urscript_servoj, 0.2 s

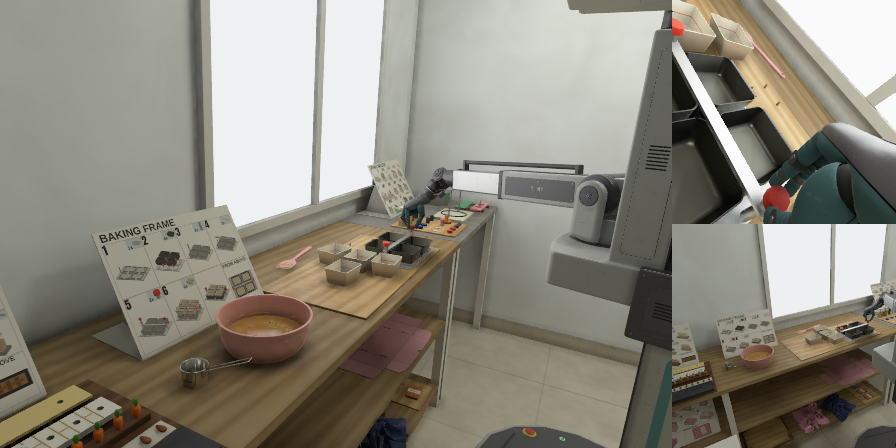R joints 22 84 223 35 -69 -69, 776 -176 97, 0 1 -100, 77 63 0, 16, tips 14 31 122, 24 62 123, 6 63 122, -8 29 64, -17 31 56. Torso joints 686. Base. Camera -222 1418 570, 64 -72 -25, -74 -67 4
servoj([0.3793, 1.4727, 0.223, 0.6044, -1.1979, -1.2091])
rq_move(210)
set_thumb([0.014, 0.031, 0.122])
set_index([0.024, 0.062, 0.123])
set_middle([0.006, 0.063, 0.122])
set_ring([-0.008, 0.029, 0.064])
set_little([-0.017, 0.031, 0.056])
set_torso([0.686])
set_base([0.000, 0.000, 0.0000])

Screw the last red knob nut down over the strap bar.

servoj([0.3389, 1.4671, 0.184, 0.4273, -0.9545, -0.7451])
rq_move(251)
set_thumb([0.017, 0.051, 0.115])
set_index([0.022, 0.053, 0.121])
set_middle([0.005, 0.052, 0.118])
set_ring([-0.008, 0.029, 0.063])
set_little([-0.017, 0.031, 0.057])
set_base([0.000, 0.000, -0.0002])
